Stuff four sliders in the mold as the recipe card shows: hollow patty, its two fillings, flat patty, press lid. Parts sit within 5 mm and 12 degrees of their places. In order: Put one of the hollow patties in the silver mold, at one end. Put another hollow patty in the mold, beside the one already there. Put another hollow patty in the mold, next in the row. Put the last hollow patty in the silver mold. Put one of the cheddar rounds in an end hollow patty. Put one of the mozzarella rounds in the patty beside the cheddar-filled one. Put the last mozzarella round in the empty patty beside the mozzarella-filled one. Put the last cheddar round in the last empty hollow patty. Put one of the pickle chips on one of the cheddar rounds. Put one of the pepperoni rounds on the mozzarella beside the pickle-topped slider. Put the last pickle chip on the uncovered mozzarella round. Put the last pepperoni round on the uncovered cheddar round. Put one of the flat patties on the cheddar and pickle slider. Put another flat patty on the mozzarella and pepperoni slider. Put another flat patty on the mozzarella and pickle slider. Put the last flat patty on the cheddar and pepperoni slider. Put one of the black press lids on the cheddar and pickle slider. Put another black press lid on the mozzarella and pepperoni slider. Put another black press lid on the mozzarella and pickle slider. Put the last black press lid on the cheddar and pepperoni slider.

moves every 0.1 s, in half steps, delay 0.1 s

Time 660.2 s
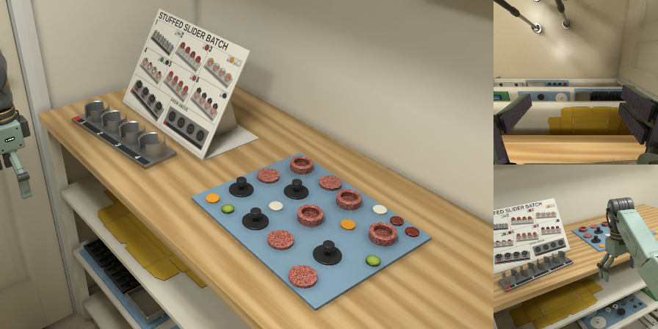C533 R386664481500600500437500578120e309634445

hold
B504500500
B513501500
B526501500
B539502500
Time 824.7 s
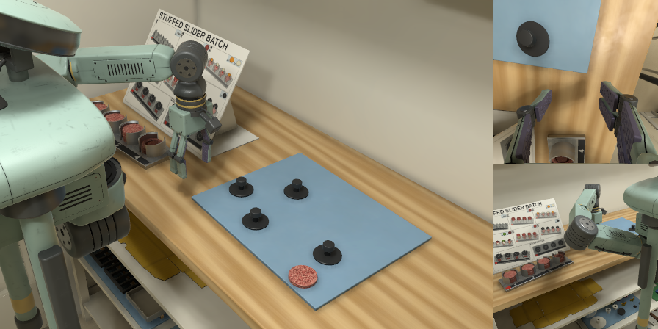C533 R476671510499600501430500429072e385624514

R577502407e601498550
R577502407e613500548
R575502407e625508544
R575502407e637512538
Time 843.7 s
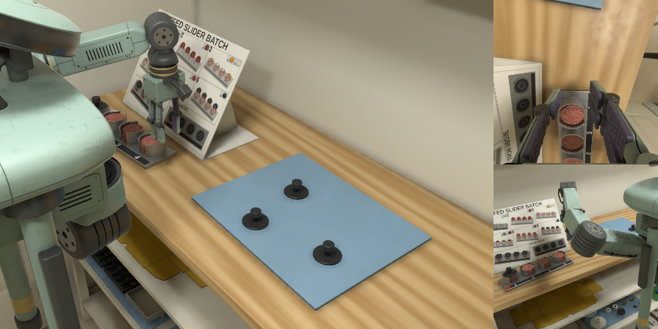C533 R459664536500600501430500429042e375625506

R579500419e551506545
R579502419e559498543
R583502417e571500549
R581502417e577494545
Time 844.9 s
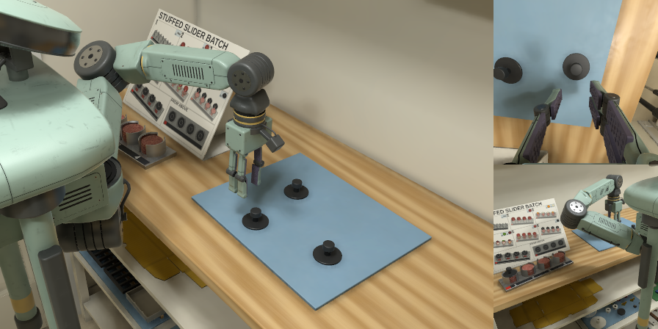C533 R506668486499600501430500429042e426621527

R516540484
R500522498
hold
R500502502
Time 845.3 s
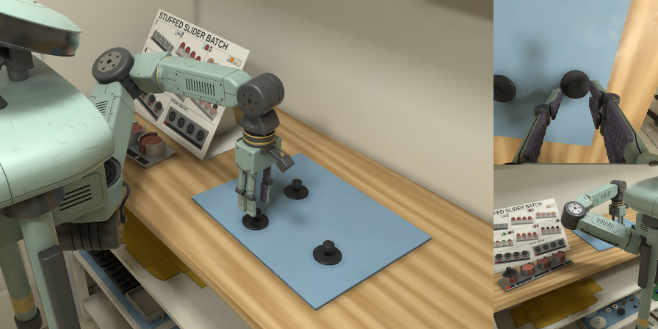C533 R510675483500600500430500429042e434626530

hold
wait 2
R500512500
R500526500
R500530500
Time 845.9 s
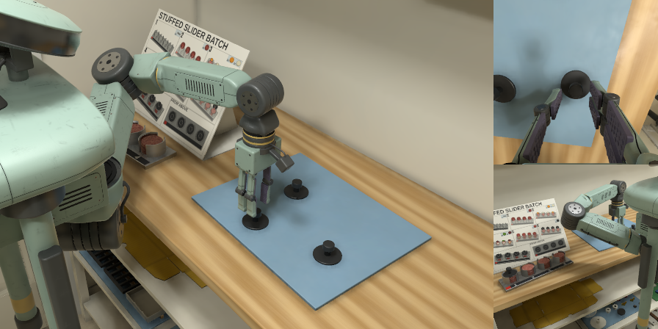C533 R510676483500600500430500429042e434626530

R500524500
R500516500
hold
R500502502
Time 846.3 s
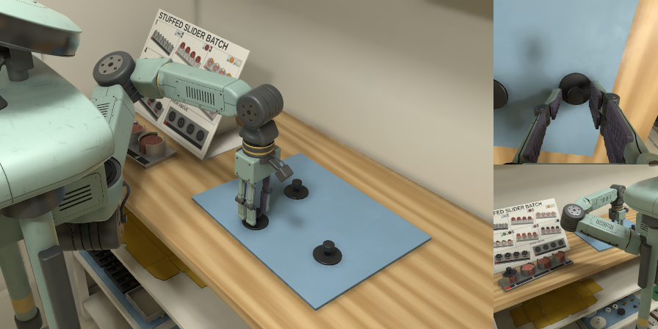C533 R510681483500600500430500429042e434629531

R500500500500500500476
hold
R500500500
hold
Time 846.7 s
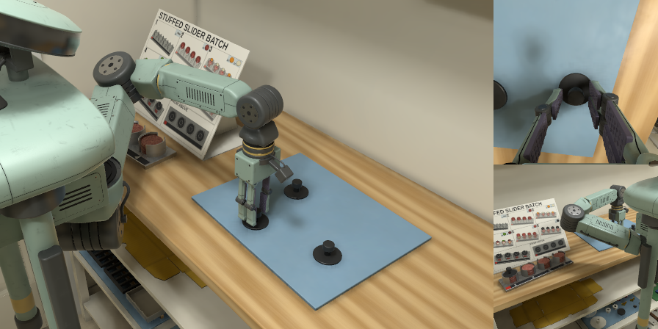C533 R510681483500600500430500429037e434629531

hold
hold
hold
R500500500500500500494
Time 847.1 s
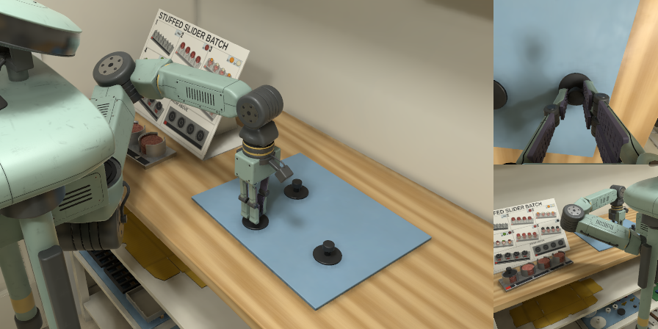C533 R510681483500600500430500429022e434629531

hold
hold
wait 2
R500482500
R498460502
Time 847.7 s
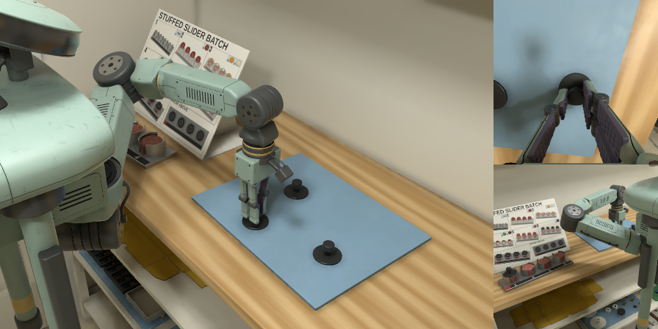C533 R510681483500600500430500429022e434629531

R488432512
R472420528
R449438551
R431468571
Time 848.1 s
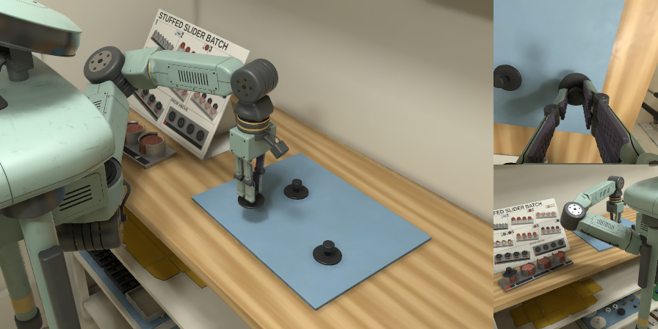C533 R506667487501600500430501429022e430625529

R423490581e400532498
R419498585e390514480
R417502585e388508470
R417502585e391498458
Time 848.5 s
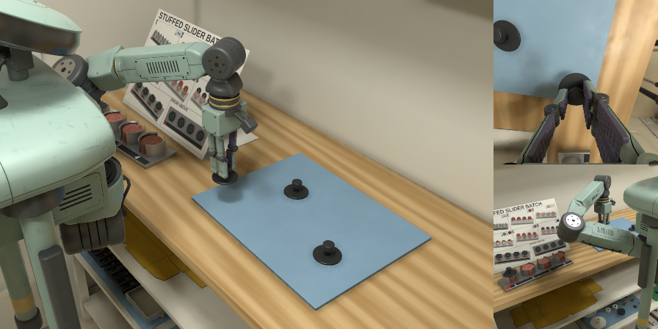C533 R490665504500600500430500429022e410630528

R421500583e405500457
R421500583e413492449
R419500583e423504455
R417500583e431500453
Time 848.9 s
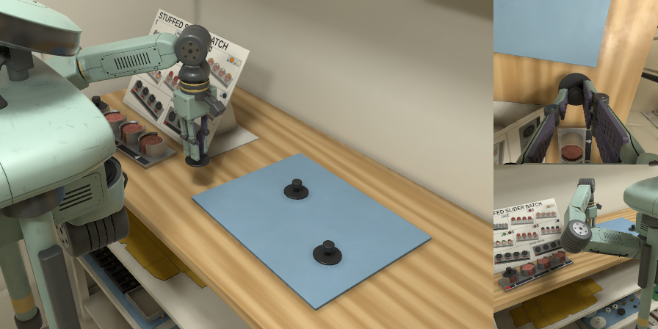C533 R474665521500600500430500429022e390630519

R419500585e441498455
R419500583e451498459
R421500583e459490459
R419500585e467492464
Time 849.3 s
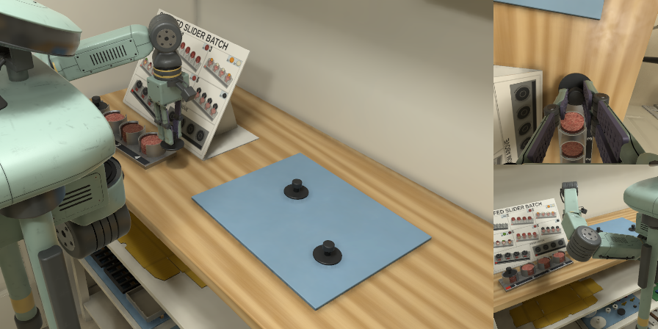C533 R458665538500600499430500429022e377630510

R419500585e474504476
R419502583e482516490
R421502581e488498486
R419500585e494484484
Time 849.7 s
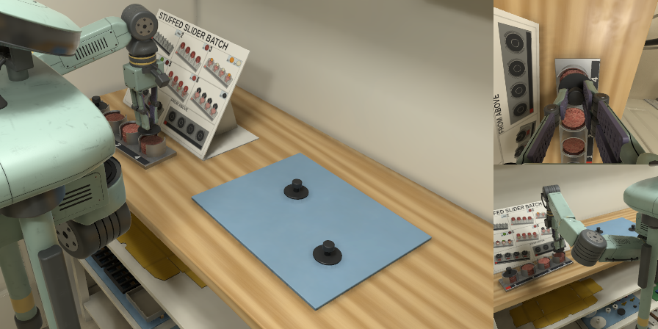C533 R441665555501600499430500429022e371631505

R419498585e500488494
R423500583e504504506
R423506583e508512514
R427512579e512512520
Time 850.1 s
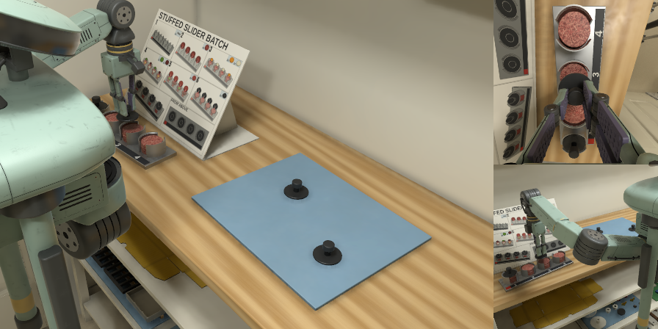C533 R424665572501600499430500429022e371630504

R445516561
R465516539
R486510518
hold
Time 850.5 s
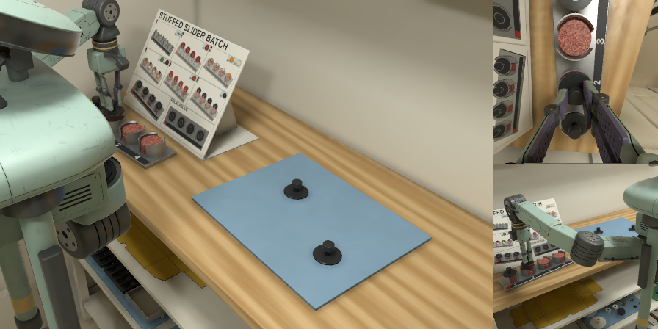C533 R414668583500600500430500429022e372632507

hold
hold
R502506500
R502514500
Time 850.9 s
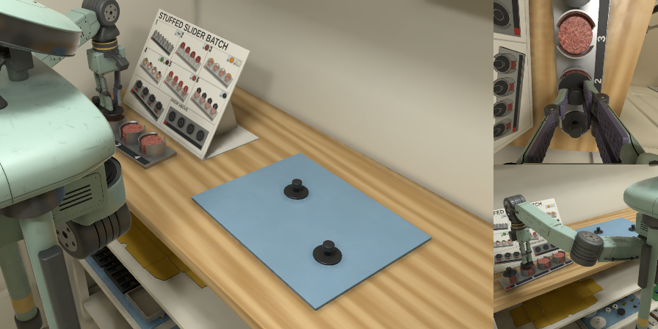C533 R414668584500600500430500429022e373632507

R500520500
R500518500
R500514500
R500510500
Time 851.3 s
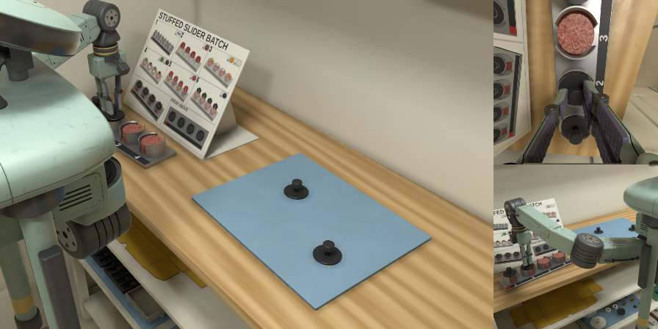C533 R414672584500600500430500429022e372634507

R500506500
R500504500500500500520
hold
hold
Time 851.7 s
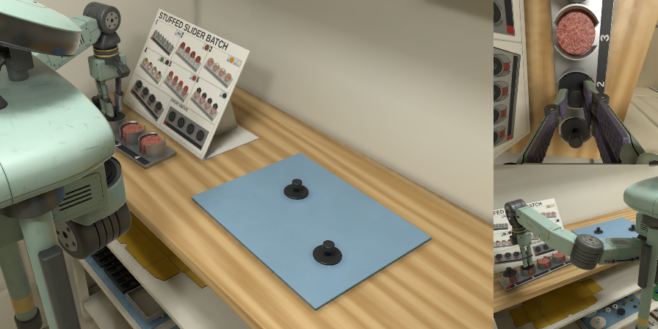C533 R414673584500600500430500429023e371635507

hold
hold
hold
hold
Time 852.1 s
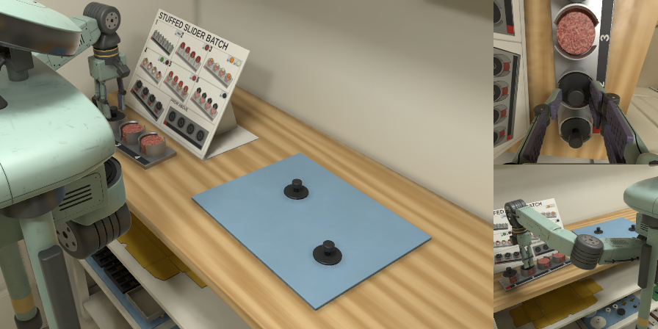C533 R414673584500600500430500429042e371635507

hold
R502482500
R506464494
R532454470
R559460445
R581472427
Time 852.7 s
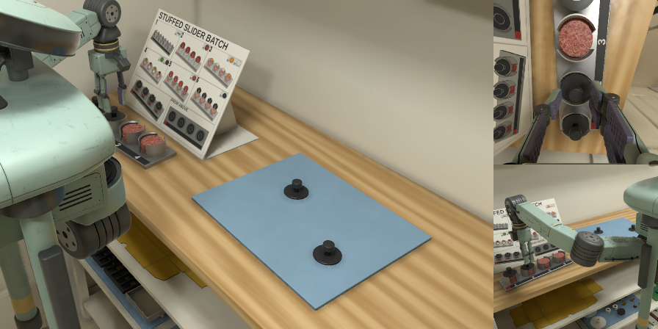C533 R416667581500600500430500429042e372632507

R585488421
R587496419
R587498419
R589498419
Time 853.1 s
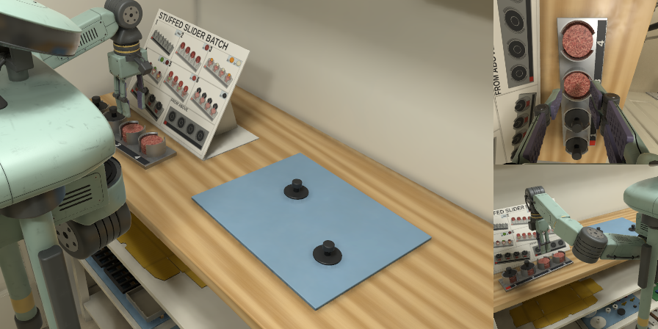C533 R433663566500600501430500429042e372628505

R591500419e518478506
R593500423e526486518
R595500427e534498531
R599500430e545502541
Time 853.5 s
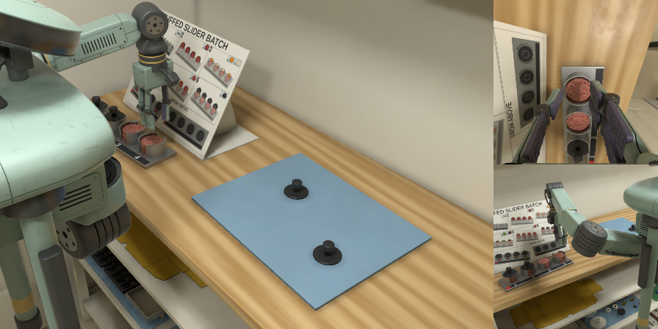C533 R451663550499600501430500429042e375624506

R601500432e555496543
R601502438e565502549
R605502440e577504553
R607504446
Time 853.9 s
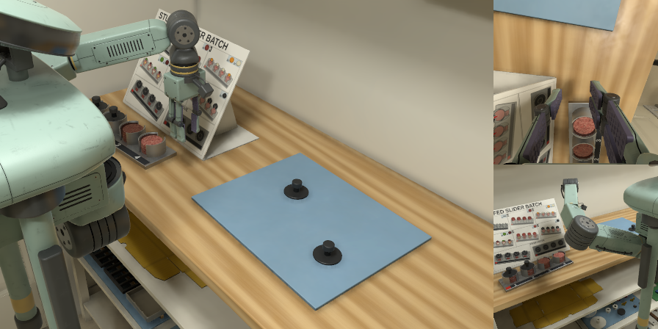C533 R471663536499600501430500429042e387624515

R607504452
R611504454
R609504460e603496532
R613504462e613510534
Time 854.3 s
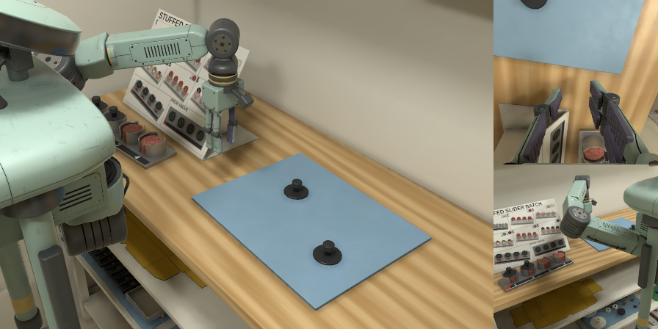C533 R493664525499600500430500429042e405621523

R611504464e610508524
R615504460
R611508462
R603526466
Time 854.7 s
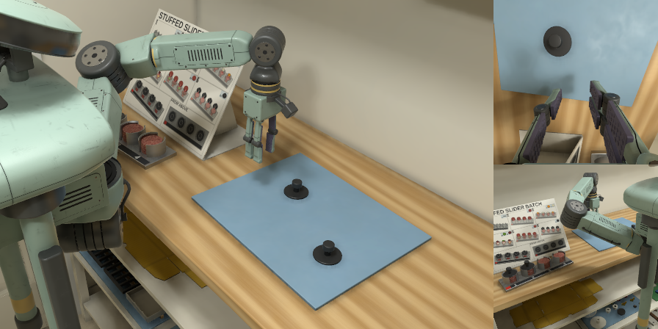C533 R517665517499600500430499429042e429621527

R588544473
R554550483
R520542494
R502526502
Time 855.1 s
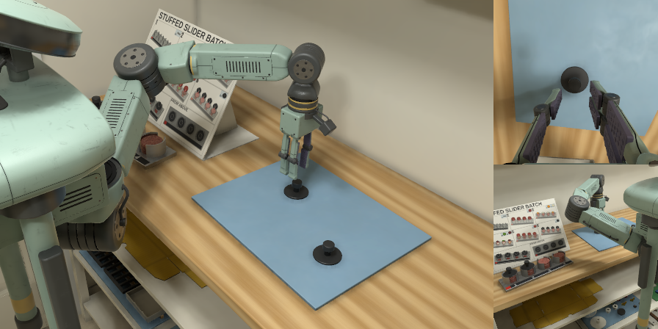C533 R534672511499600500430499429042e447623527

hold
hold
hold
R500514498
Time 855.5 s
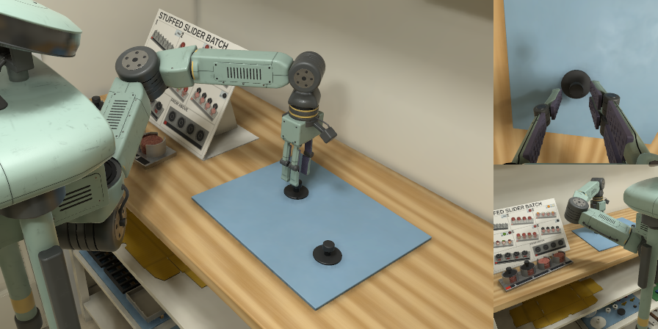C533 R535675511500600500430500429042e446624528

R500526498
R500530500
R500524502
R500516500
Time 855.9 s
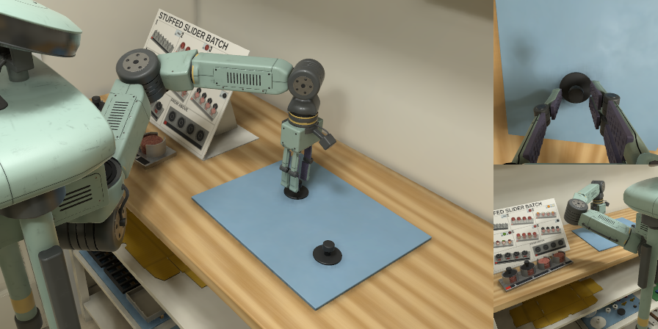C533 R535680511500600500430500429042e446626529

R500508500
hold
hold
R500500500500500500476
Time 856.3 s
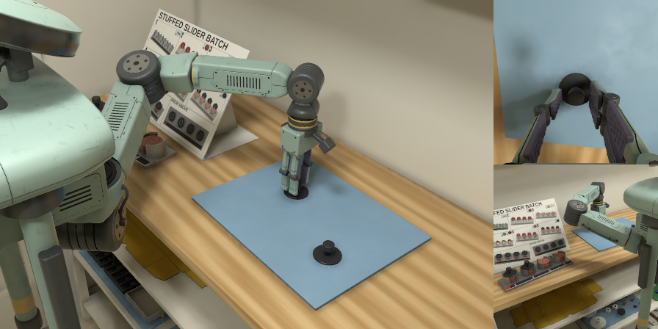C533 R534681511500600500430500429042e446627529

hold
hold
hold
hold
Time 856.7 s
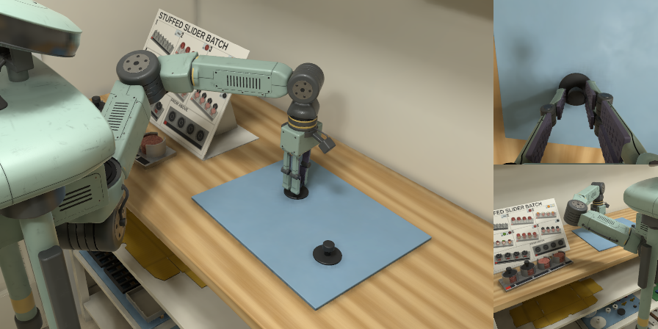C533 R534681511500600500430500429025e446627529

hold
hold
R500500500500500500495
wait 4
R500482500
R498462500
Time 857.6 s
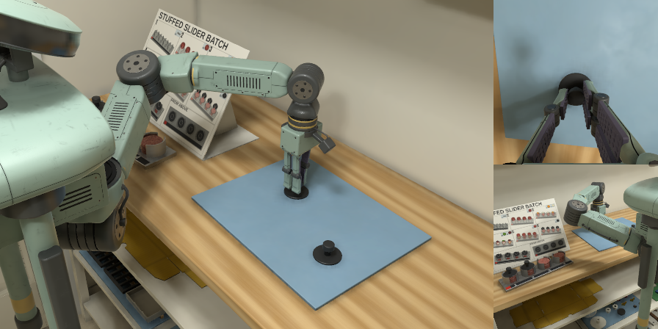C533 R534681511500600500430500429022e446627529

R486434504
R468420512
R438432525
R414462533
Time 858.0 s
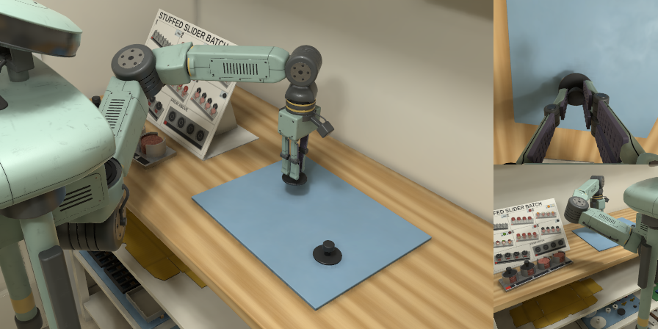C533 R532670512500600500430500429022e443622527

R399484540
R397494540
R397498542
R397498542
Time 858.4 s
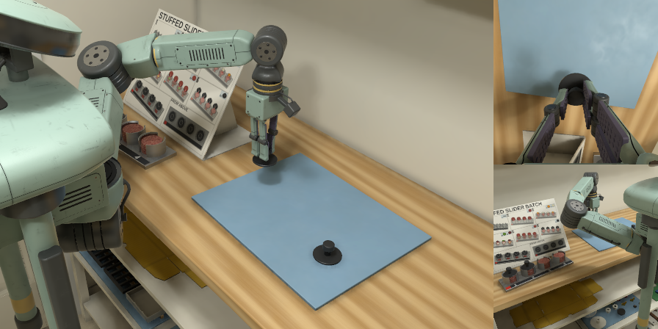C533 R513664520501600500430501429022e424622527

R397498544
R397498546
R399500548
R399500550
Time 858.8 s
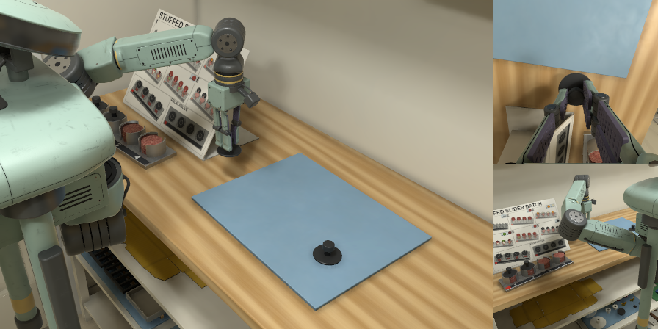C533 R492663528501600500430501429022e404626525

R403502551e426516469
R405502555e425492453
R407502557e433490453
R405502559
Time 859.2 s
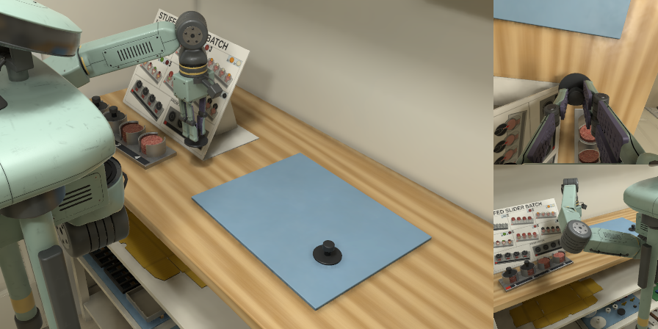C533 R472664539500600500430500429022e388629518

R409504561e449504463
R409504563e457490459
R409502563e465494467
R413504563e472510478
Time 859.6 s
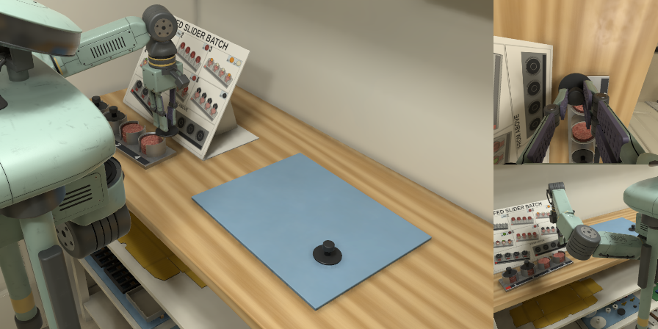C533 R452664552500600500430500429022e377629510

R411510565
R417516559e480506482
R435516545e486490480
R458514529e494486486
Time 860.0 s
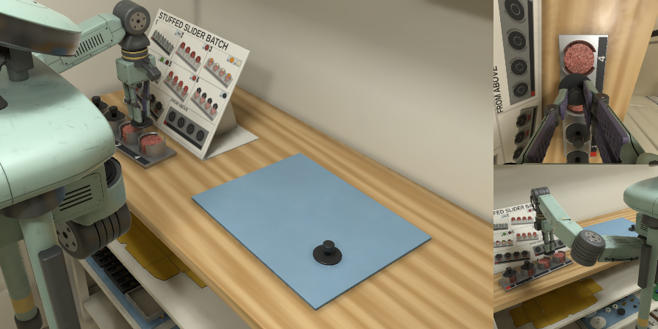C533 R435666565501600499430500429022e371631506

R484508512
hold
hold
hold
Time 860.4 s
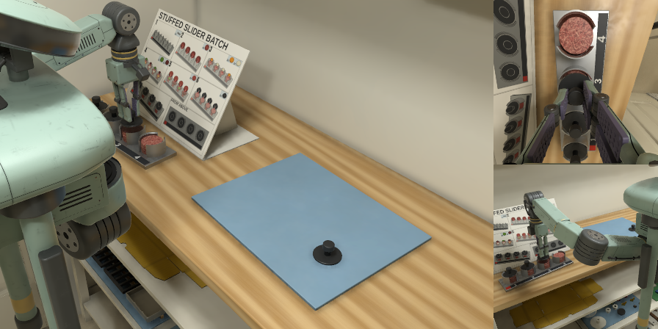C533 R429668569500600500430500429022e370630504

R500508502
R500514502
R500520500
R500518500
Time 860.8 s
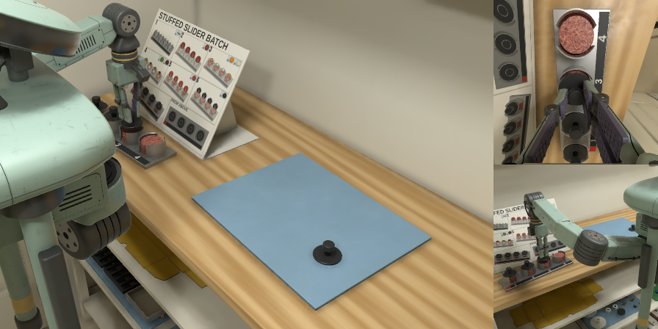C533 R429669569500600500430500429022e370631504

R500514500
R500510500
R500506500
R500504500500500500520
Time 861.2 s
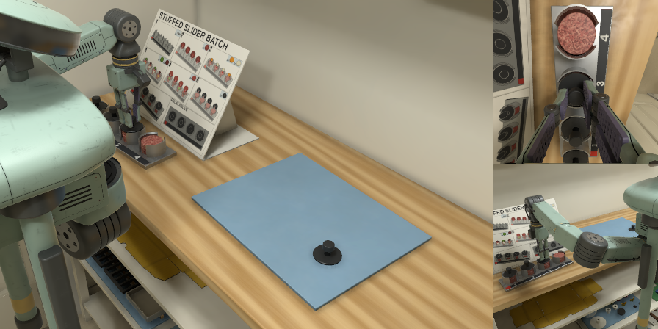C533 R429672569500600500430500429022e370632504

hold
hold
hold
hold
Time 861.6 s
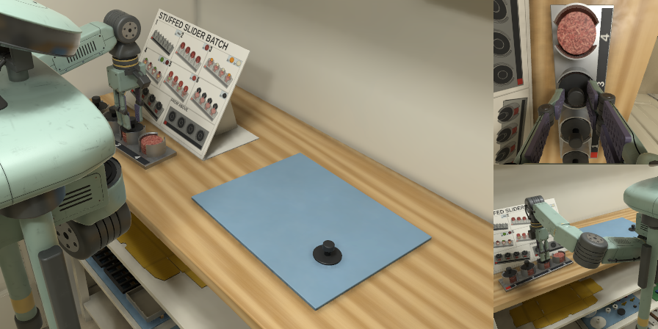C533 R429673569500600500430500429038e369632504

hold
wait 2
R500482500
R506464494
R532454472
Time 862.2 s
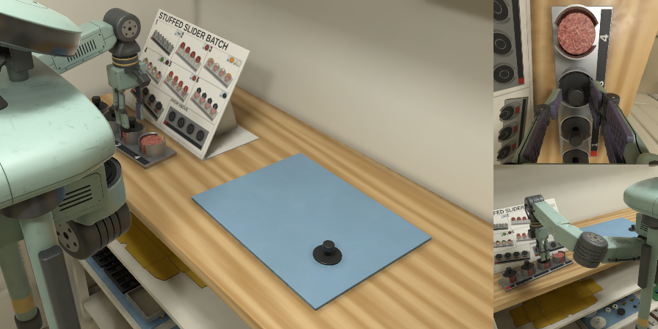C533 R429671569500600500430500429042e370632504

R557460447
R575476429
R581492423
R583500421
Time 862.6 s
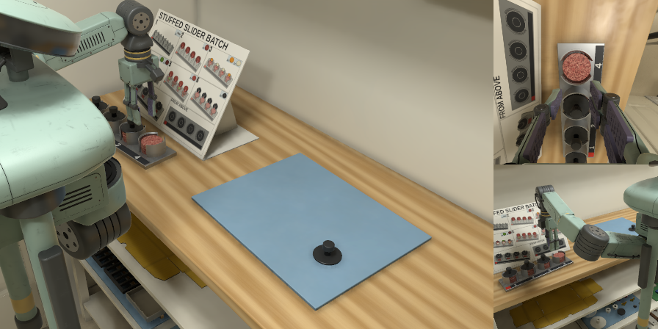C533 R441664557500600501430500429042e372627504

R585502421e522496520
R585502419e526506530
R587502419
R583502421e541500535
